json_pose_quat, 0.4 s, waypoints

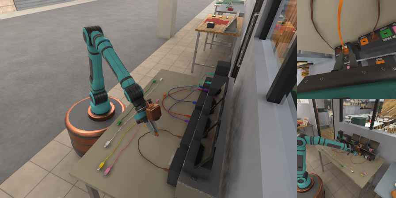R 678 -562 112, 60 -42 -68, 58 82 0, 15. Camera 773 -1183 783, -17 79 -60, 98 22 1
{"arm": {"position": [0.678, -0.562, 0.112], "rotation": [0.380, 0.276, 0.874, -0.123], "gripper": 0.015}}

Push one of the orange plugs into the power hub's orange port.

{"arm": {"position": [0.738, -0.535, 0.113], "rotation": [0.395, 0.109, 0.911, -0.047], "gripper": 0.000}}
